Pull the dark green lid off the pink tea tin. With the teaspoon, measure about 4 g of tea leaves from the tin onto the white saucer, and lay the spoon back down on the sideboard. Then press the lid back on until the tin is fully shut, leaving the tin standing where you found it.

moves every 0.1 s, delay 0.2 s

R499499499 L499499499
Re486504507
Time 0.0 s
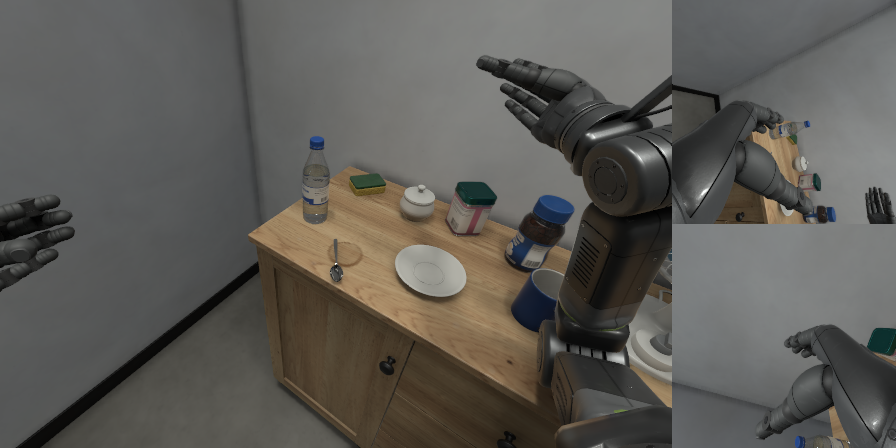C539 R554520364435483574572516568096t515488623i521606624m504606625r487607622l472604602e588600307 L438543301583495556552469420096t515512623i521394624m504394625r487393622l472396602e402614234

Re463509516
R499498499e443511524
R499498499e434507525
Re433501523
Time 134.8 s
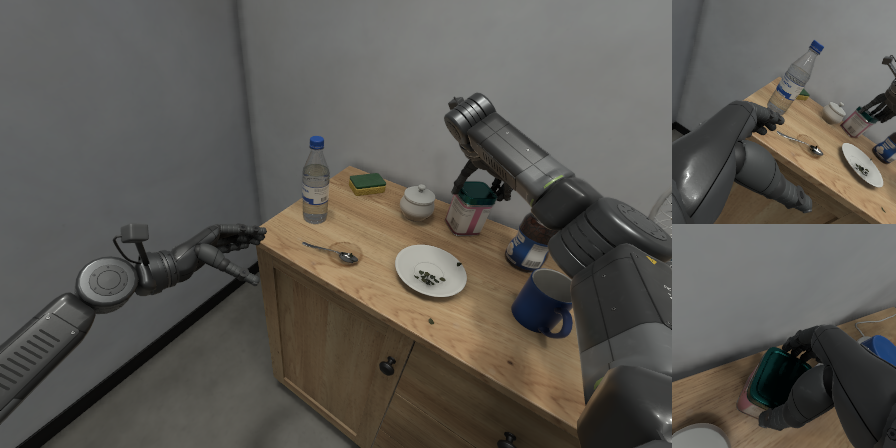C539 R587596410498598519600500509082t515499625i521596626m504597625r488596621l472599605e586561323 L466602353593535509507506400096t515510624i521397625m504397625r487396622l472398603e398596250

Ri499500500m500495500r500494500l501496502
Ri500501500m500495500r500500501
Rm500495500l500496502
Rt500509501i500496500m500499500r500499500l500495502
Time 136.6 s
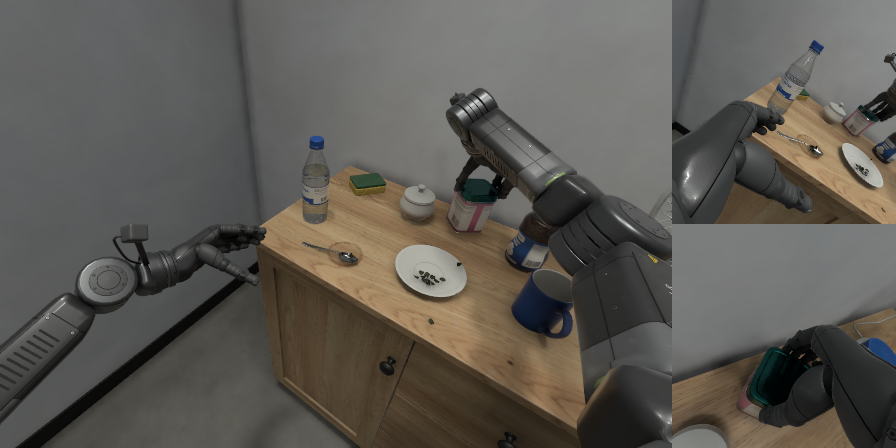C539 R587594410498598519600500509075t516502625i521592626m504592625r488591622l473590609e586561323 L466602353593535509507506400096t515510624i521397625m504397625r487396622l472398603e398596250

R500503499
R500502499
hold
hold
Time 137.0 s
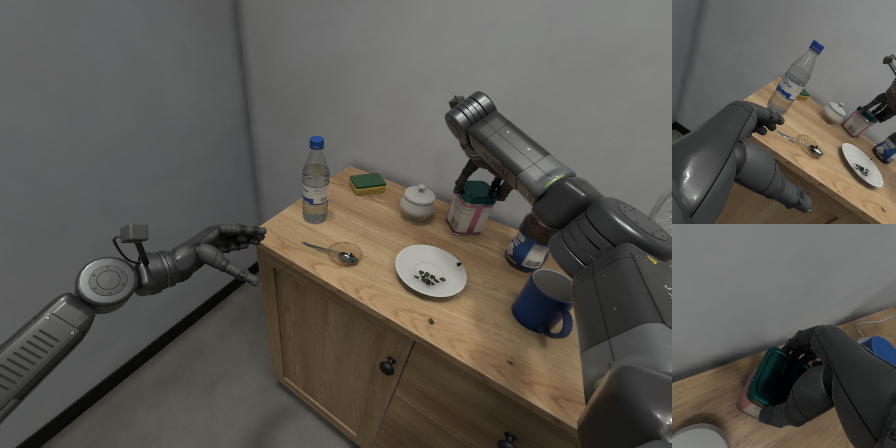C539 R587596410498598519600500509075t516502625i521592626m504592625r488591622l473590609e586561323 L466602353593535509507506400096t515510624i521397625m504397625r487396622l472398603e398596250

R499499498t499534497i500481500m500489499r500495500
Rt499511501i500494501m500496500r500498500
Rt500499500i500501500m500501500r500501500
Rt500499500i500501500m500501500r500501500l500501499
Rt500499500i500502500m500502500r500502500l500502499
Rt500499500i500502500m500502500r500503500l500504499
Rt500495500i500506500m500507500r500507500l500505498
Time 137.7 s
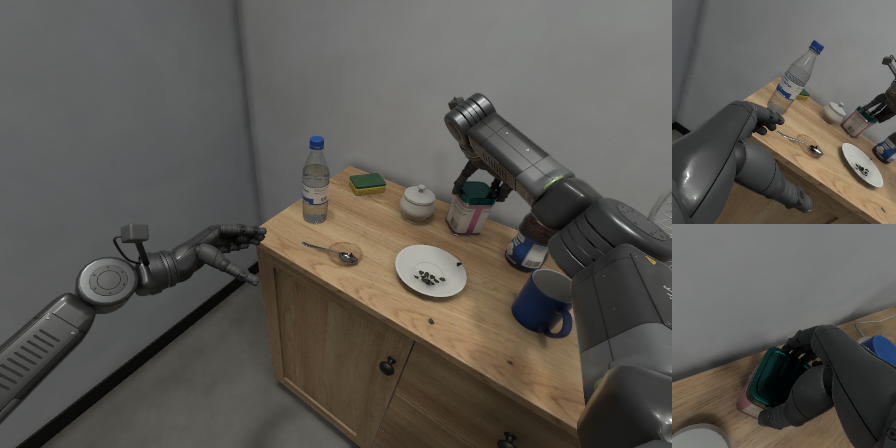C539 R587596410498598519600500509079t516499625i521594626m504594625r487593622l473589609e586561323 L466602353593535509507506400096t515510624i521397625m504397625r487396622l472398603e398596250

Rt500490498i500510499m500511500r500513500l499515493
Rt499491498
Ri500504499
Rm500502500
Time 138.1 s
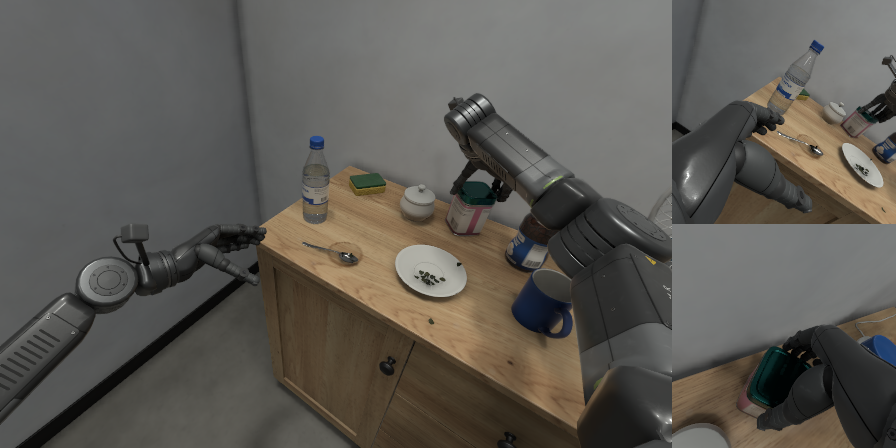C539 R587596410498598519600500509096t516492624i521603625m504603626r487604622l473599605e586561323 L466602353593535509507506400096t515510624i521397625m504397625r487396622l472398603e398596250

Rt500499500
Rt500499500
Ri500501500
hold
hold
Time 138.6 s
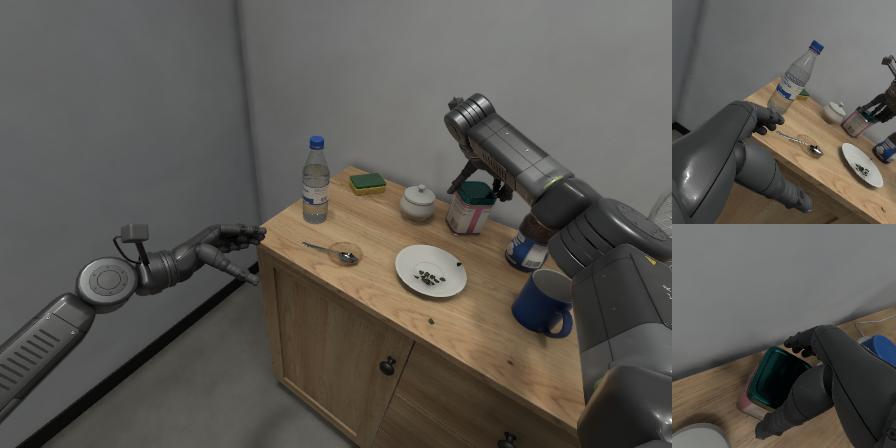C539 R587596410498598519600500509096t515488623i521605624m504606626r487607622l472604602e586561323 L466602353593535509507506400096t515510624i521397625m504397625r487396622l472398603e398596250

R500497499
R500490499
R499481498
R498470493
R497462487
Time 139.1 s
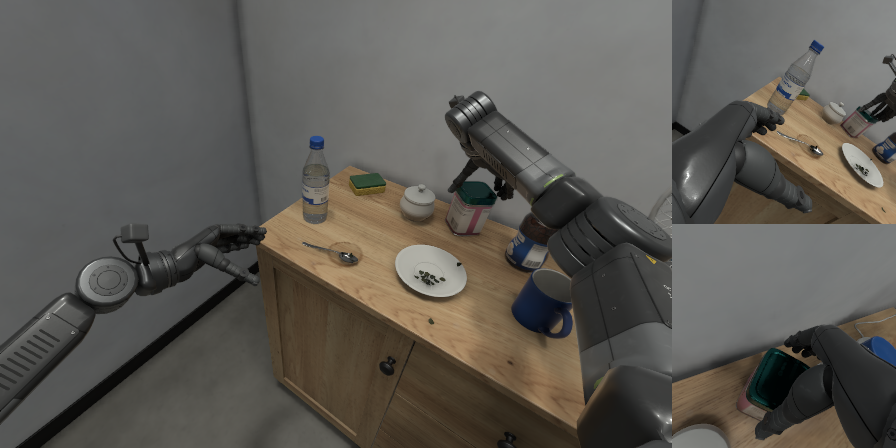C539 R587593410498598519600500509096t515488623i521606624m504606626r487607622l472604602e586560323 L466602353593535509507506400096t515510624i521397625m504397625r487396622l472398603e398596250

R495457479e510485495
R493456473
R493463473
R495472478e509488494
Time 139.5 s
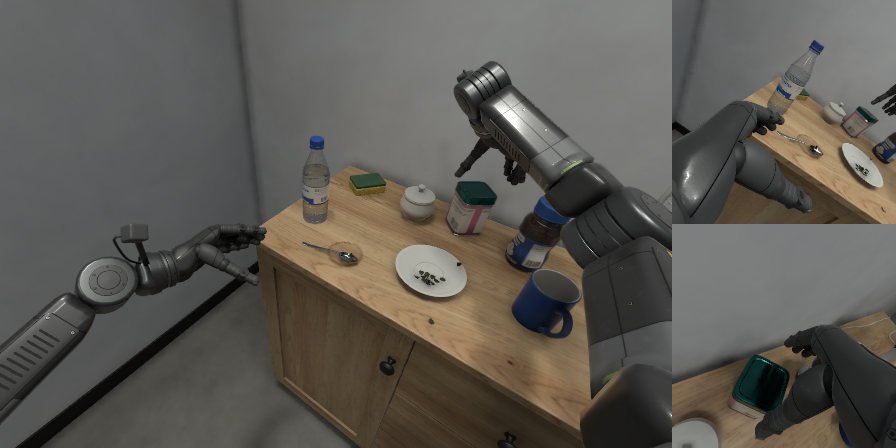C539 R585578403498598519600500509096t515488623i521606624m504606626r487607622l472604602e589555322 L466601353593535509507506400096t515510624i521397625m504397625r487396622l472398603e398596250

R497485487e505490497
R498493494
hold
hold
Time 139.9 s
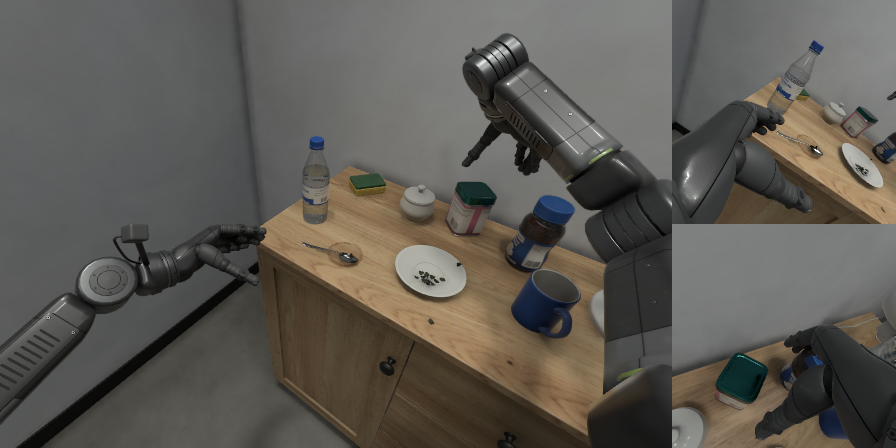C539 R584571398498598519600500509096t515488623i521606624m504606626r487607622l472604602e592552320 L466602353593535509507506400096t515510624i521397625m504397625r487396622l472398603e398596251

hold
R500498498
hold
hold
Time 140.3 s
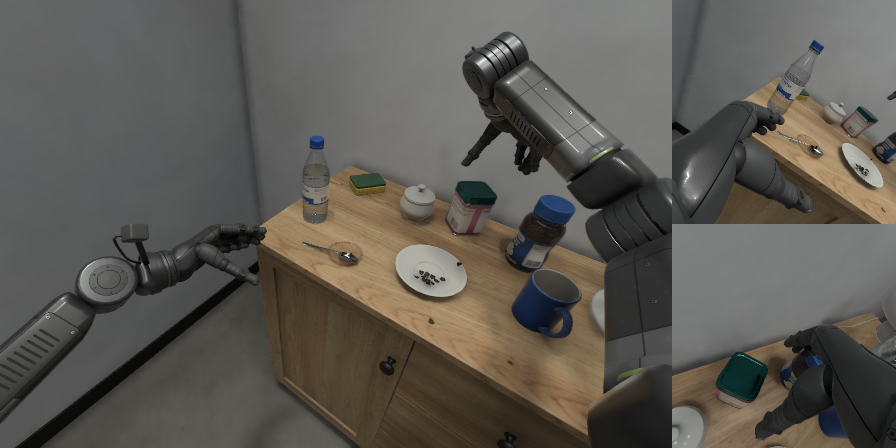C539 R584571398498598519600500509096t515488623i521606624m504606626r487607622l472604602e592552320 L466601353593535509507506400096t515510624i521397625m504397625r487396622l472398603e398596250

hold
hold
hold
hold
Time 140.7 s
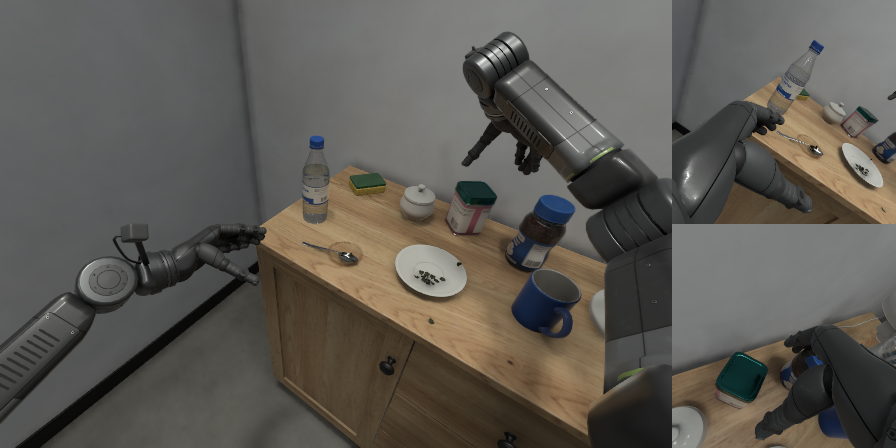C539 R584571398498598519600500509096t515488623i521606624m504606626r487607622l472604602e592552320 L466601353593535509507506400096t515510624i521397625m504397625r487396622l472398603e398596250

hold
hold
hold
hold
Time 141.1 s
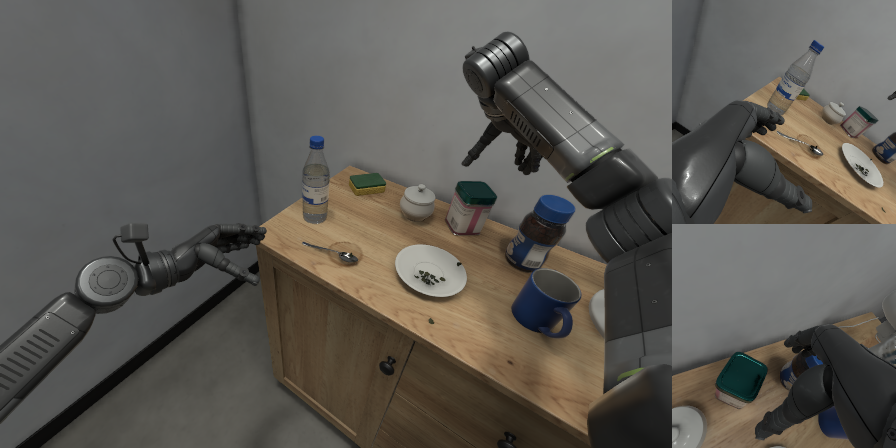C539 R584571398498598519600500509096t515488623i521606624m504606626r487607622l472604602e592552320 L466601353593535509507506400096t515510624i521397625m504397625r487396622l472398603e398596250

done
